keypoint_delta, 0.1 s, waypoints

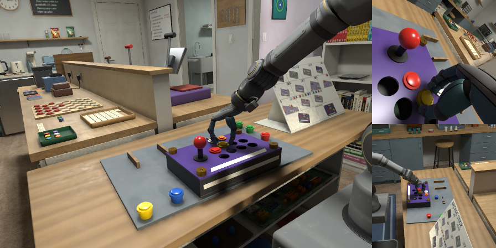R 92 272 650, 0 100 0, -89 0 46, 32, tips 13 17 105, 20 61 106, 5 61 105. Base. Camera 358, -2 31 95, 100 6 0

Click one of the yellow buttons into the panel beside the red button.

R499495500492500504509499495t500505500i500494500m500495500 B501500500
